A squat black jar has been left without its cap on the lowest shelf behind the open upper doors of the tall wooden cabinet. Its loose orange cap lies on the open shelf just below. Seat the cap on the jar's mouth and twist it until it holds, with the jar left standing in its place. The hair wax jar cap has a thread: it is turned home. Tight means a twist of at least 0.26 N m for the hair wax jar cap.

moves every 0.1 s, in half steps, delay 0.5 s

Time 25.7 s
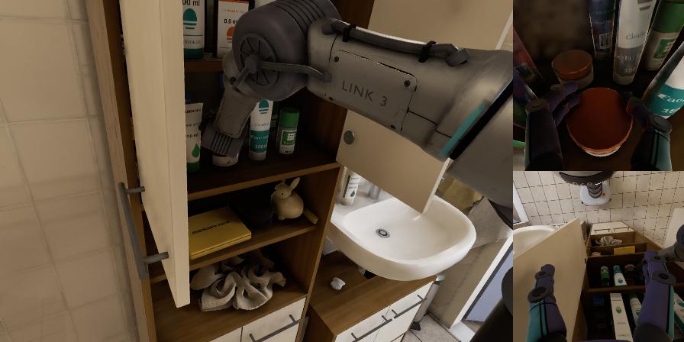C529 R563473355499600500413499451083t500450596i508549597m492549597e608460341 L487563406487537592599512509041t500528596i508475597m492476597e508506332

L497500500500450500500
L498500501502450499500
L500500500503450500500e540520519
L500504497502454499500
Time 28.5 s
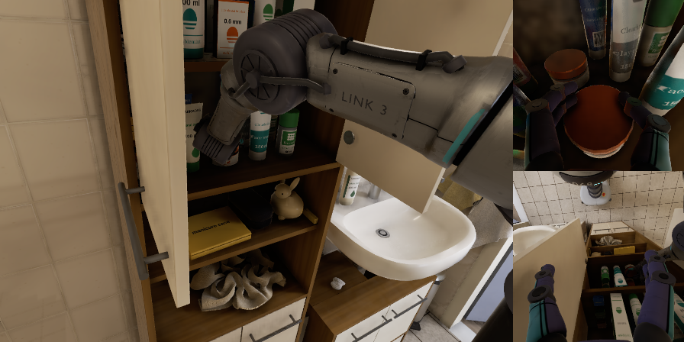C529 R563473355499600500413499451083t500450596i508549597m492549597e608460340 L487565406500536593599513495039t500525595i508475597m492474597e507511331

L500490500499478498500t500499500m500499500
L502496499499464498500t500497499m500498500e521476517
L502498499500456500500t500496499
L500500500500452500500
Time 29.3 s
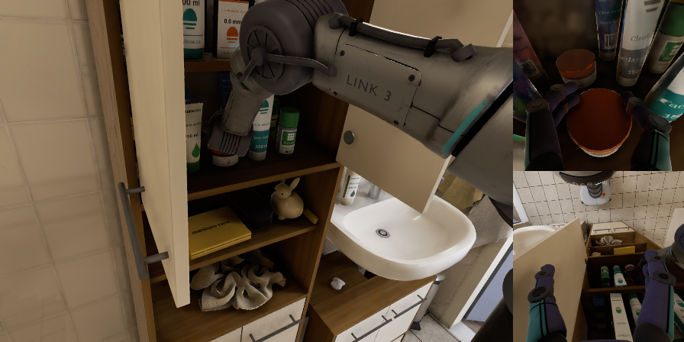C529 R563473355499600500413499451083t500450596i508549597m492549597e608460340 L487563406479537590598512518041t500527596i508475597m492476597e511505334

L499500498500450500500
L500500500502450499500e545520521
L500504500502454499500e517526509
L500516497500468500500
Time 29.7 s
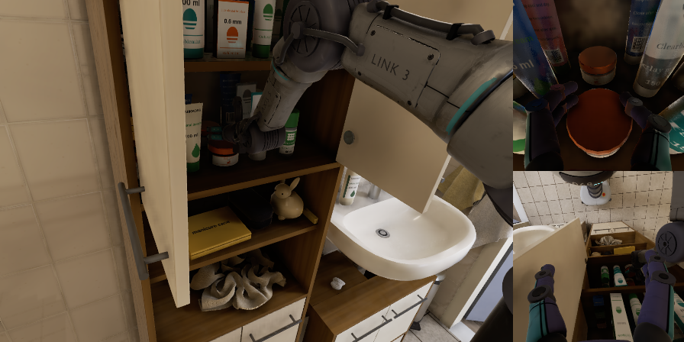C529 R563473355499600500413499451083t500450596i508549597m492549597e608460340 L486563405448537577585512552040t500526596i508475597m492475597e523503342

L499526496500484500500
L499520498500502500500
L499518498499518498500
L499518498498532497500
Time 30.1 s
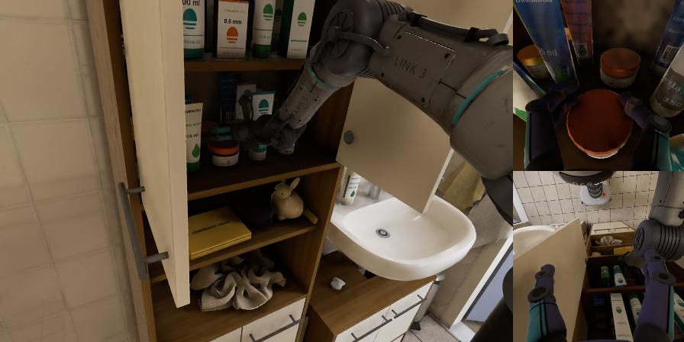C529 R563473355499600500413499451083t500450596i508549597m492549597e608460340 L486563405425537554562512578040t500526596i508475597m492475597e532507346

L499518498498542497500
L498518497496546495500t500501501
L498518497496548495500
L499518496496548495500t500502501
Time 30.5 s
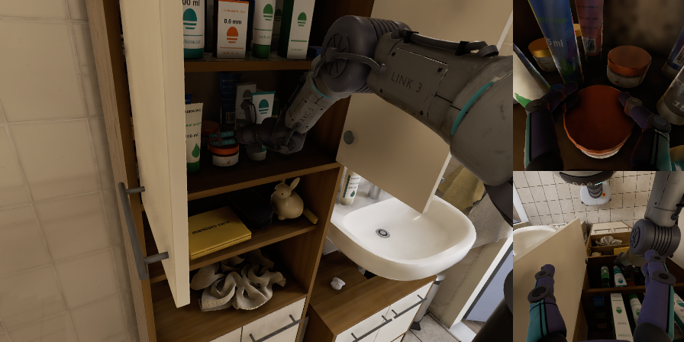C529 R563473355499600500413499451083t500450596i508549597m492549597e607461341 L486565405423535554561512578040t500525596i508475597m492474596e531510347

L499518498495548497500m500502501
L499518498495550497500
L499518498496550498500
L499518498496548498500
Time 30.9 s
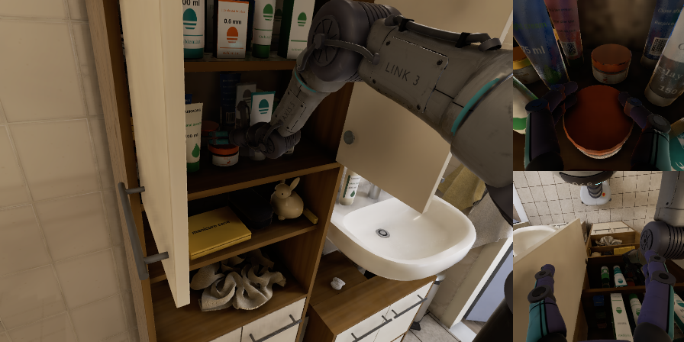C529 R563473355499600500413499451083t500450596i508549597m492549597e607461341 L486565406444535575582512556039t500525596i508475597m492474596e524506343

L499518498496546498500t500503500m500503500
L499518498494538499500
L499518498494528499500
L499518498494516499500t500503501m500503501
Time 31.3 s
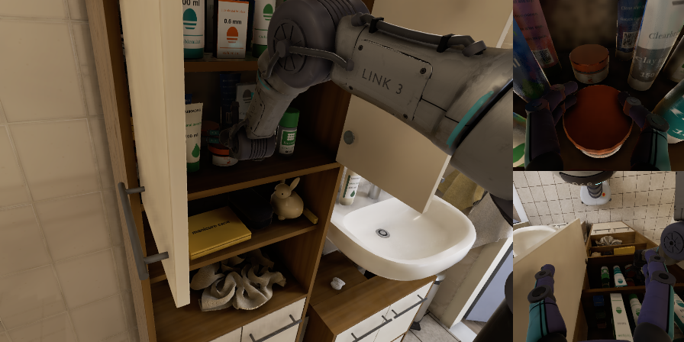C529 R563473355499600500413499451083t500450596i508549597m492549597e607461341 L487565406473535590596512524039t500525596i508475597m492474597e512507335

hold
Lt500503501
hold
L499516498t500504500m500503500
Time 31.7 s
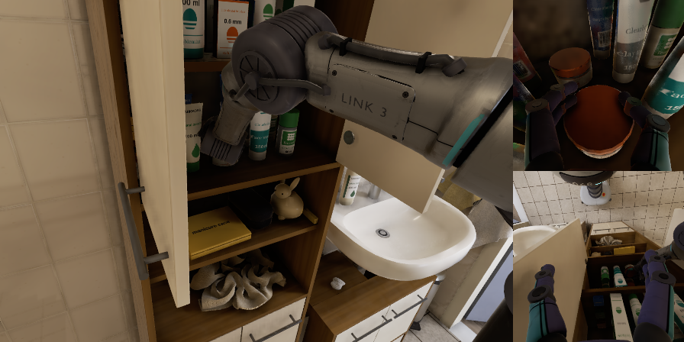C529 R563473355499600500413499451083t500450596i508549597m492549597e607461341 L487565406498535594599512497040t500525596i508475597m492474596e506512331

L499502498
L499490498496498498500m500503500
L502486499498490497500
L503488498500478497500t500499500m500499500
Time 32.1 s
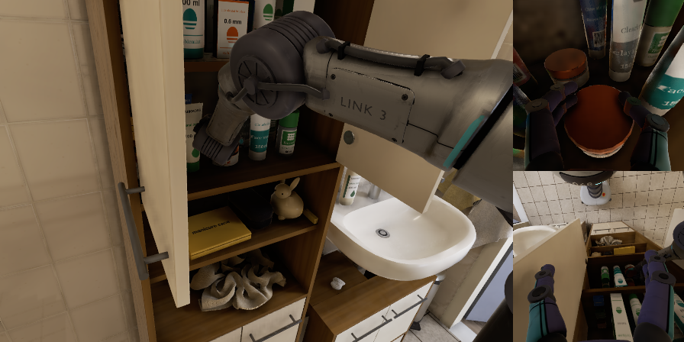C529 R563473355499600500413499451083t500450596i508549597m492549597e607461341 L487565406500536593599512495040t500526596i508475597m492474597e506512330

L505494496500464497500t500498500
L503498498499456498500t500497500
L500502500497452500500
L497500500500450500500
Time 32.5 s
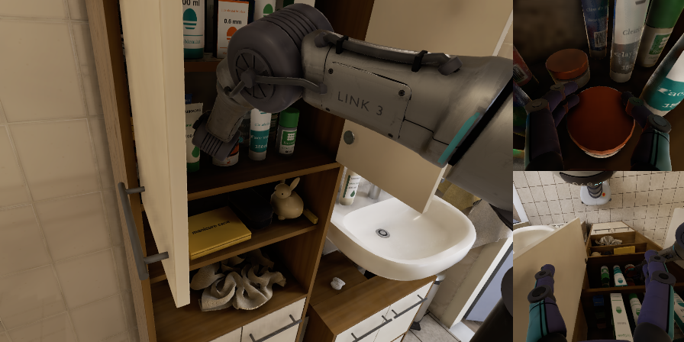C529 R562473355499600500413499451083t500450596i508549597m492549597e607461341 L487564406498537593599511498042t500529596i508475597m492477597e506509330

L496498498500448500500
L498500497500448500500m500499500
L499500498500448500500
L499500498500450500500
